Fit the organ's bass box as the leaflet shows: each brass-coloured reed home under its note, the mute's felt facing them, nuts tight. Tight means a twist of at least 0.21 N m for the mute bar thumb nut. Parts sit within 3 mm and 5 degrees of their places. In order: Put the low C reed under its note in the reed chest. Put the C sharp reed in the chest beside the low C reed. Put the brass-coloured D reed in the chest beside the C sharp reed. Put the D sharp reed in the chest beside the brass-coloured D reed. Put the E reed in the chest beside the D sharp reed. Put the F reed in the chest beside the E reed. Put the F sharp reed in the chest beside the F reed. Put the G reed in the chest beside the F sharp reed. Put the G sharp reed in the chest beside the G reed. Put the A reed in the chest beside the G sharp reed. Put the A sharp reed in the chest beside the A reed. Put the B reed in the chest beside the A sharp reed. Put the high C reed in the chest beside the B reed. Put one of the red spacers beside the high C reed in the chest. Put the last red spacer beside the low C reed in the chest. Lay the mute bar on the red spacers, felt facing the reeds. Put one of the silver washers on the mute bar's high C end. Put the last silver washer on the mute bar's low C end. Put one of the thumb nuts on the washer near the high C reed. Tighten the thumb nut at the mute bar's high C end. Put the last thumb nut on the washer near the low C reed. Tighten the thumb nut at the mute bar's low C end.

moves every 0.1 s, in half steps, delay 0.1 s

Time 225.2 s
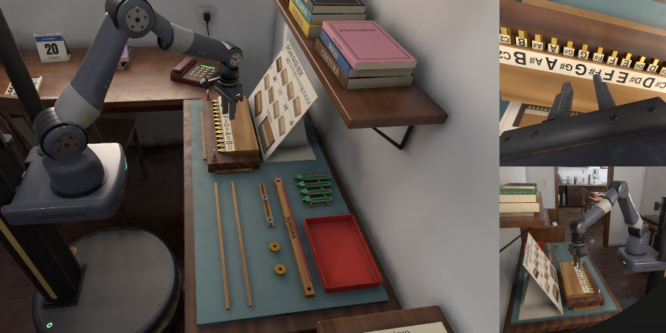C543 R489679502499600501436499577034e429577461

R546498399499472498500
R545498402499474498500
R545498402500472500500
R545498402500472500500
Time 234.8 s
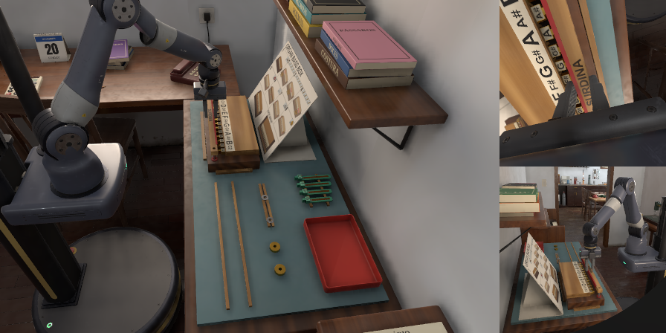C543 R470682510500600502401500485023e420572465

R499508498
R499508498
R497508499
R497508499
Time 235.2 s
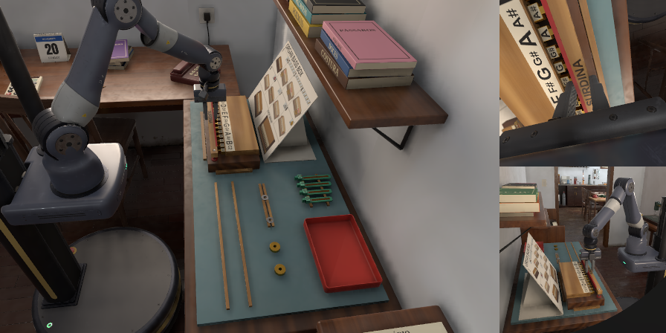C543 R470684510500600502401500485023e420573465

R497508499
R499508498
R499510498
R499510498
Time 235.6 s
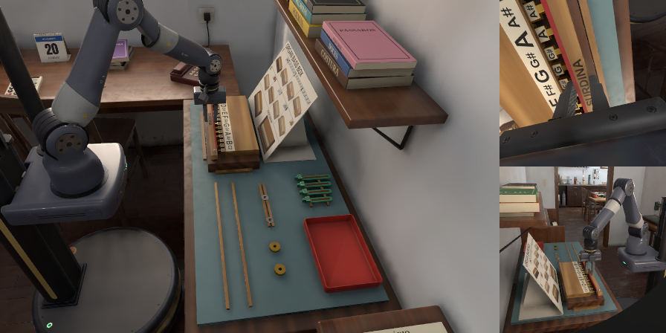C543 R470687510500600502401500485023e421574466

R497508499
R497508499
hold
R499502498
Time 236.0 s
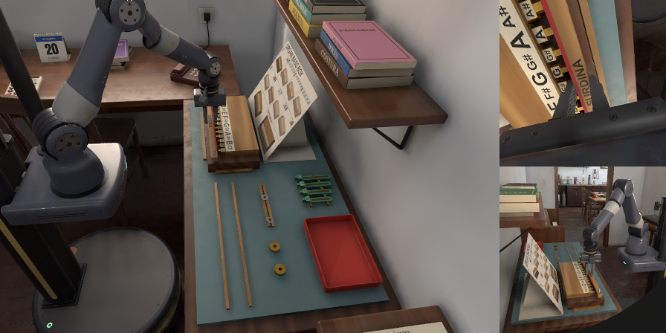C543 R470689510500600502401500485023e422575467

R499498498
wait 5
R497498499500500500510
R497498499500500500507
hold
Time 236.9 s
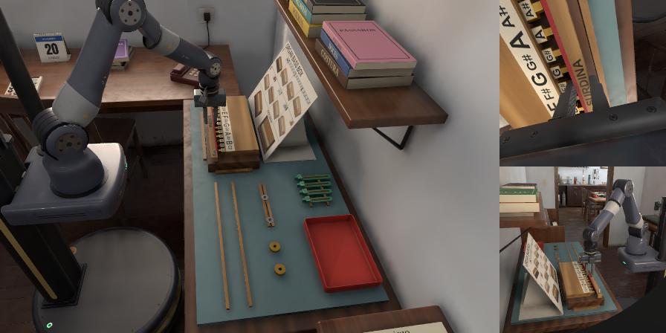C543 R469689510500600502401500485028e422575467

hold
R501486497
R501464497
R508452483500502500500
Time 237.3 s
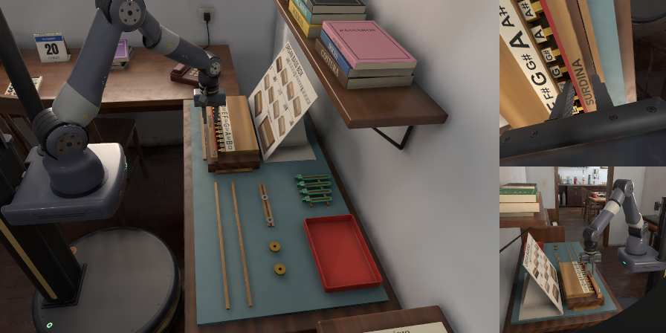C543 R470687510500600501401500485030e421573466

R523456457500508500500
R538468433500524500505
R547482418500550500500
R551494412500562500500
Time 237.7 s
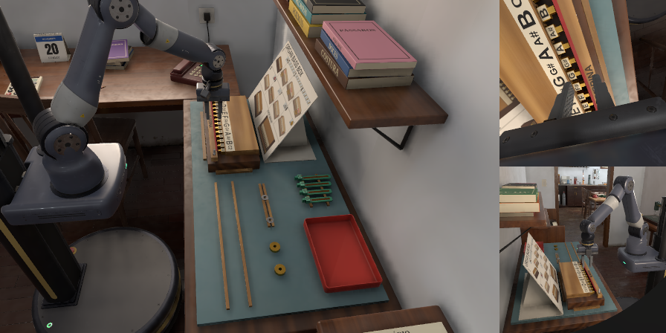C543 R476678499500600502400500499035e421570458

R553498411500558500500
R552498410500552500500
R554498409498550501500
R554500409497550499500
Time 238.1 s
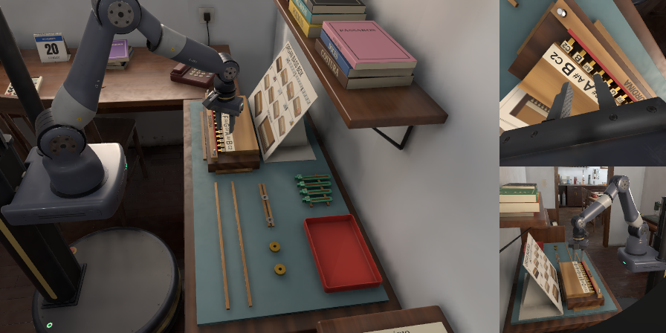C543 R488678480500600502409499541035e427570449

R553500411497548499500
R552498410500550500500
R552498410500550500500
R552502410497554499500
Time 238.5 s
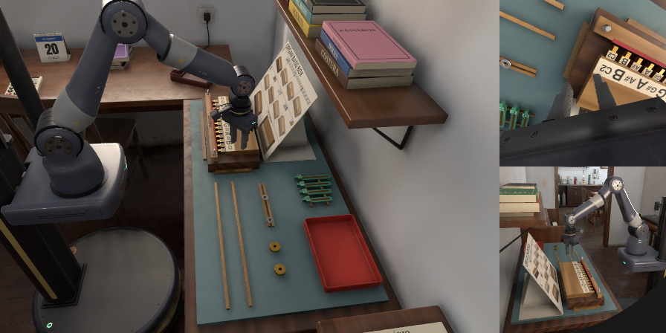C543 R500678460500600502431499572035e433573441

R552504410497562499500
R549508418497562499500
R546514421498560501500
R542526427500546500504
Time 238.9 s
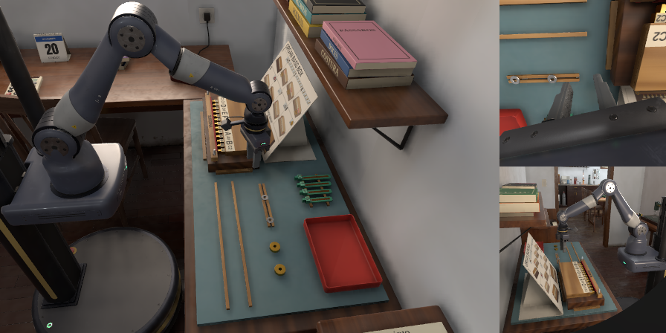C543 R512680441500600500470500595035e441579433

R538542433499522498500
R529550450
R513546475
R503532492
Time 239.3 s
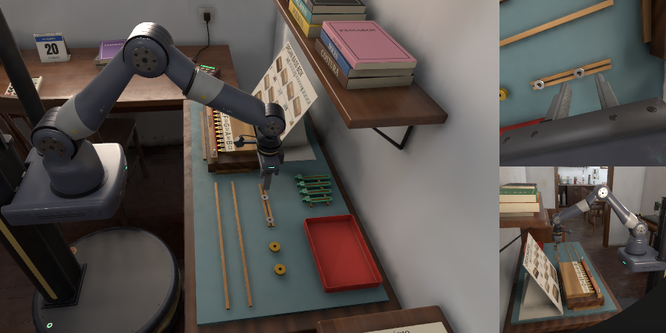C543 R519689429500600500485500599039e448586428

hold
hold
hold
hold
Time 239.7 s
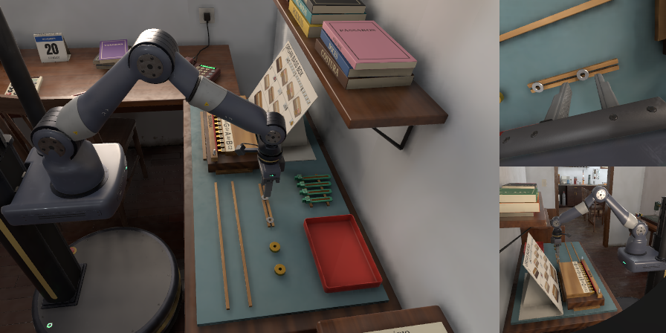C543 R520692429500600500485500599039e449587428

hold
R498498501
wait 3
R497516499500500500492
R497534499
R497538499
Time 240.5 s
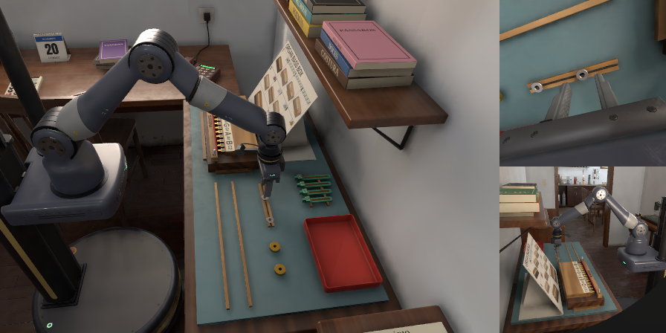C543 R520694429500600500485500599034e450589428

R497532497
R497520499
R497508499
R497502499
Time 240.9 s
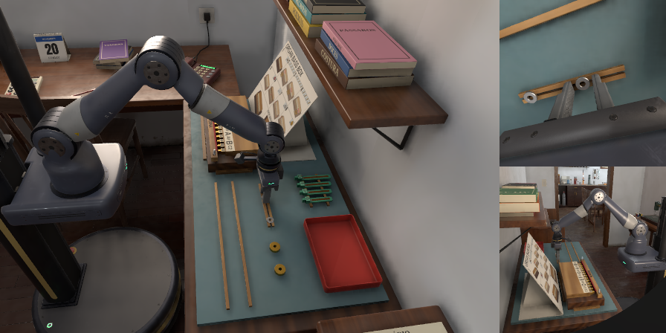C543 R520701429500600500485500599031e452591428

hold
R500498500501500502500
R500498500501500502469
hold
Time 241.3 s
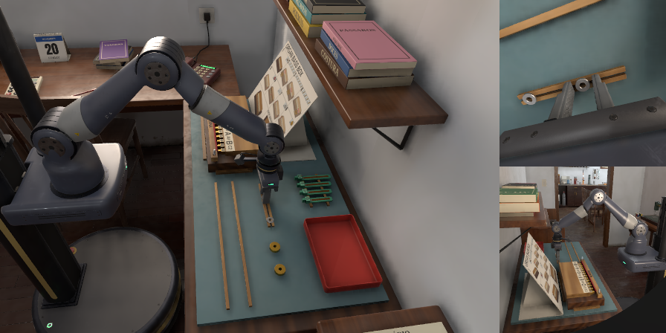C543 R520701429499600500485500599030e452592428

R497498499
hold
hold
hold
R497478499
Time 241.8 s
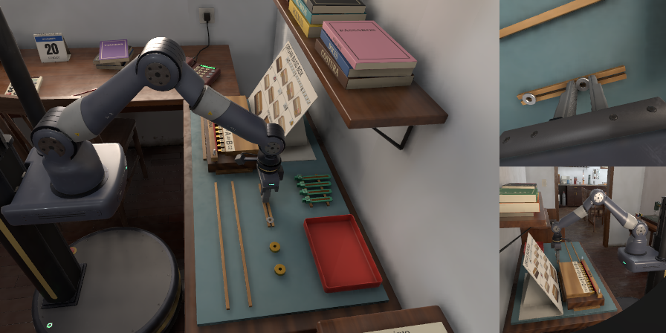C543 R519701428499600500485500599021e452592428

R498454501
R493430503
R485418511
R469422524
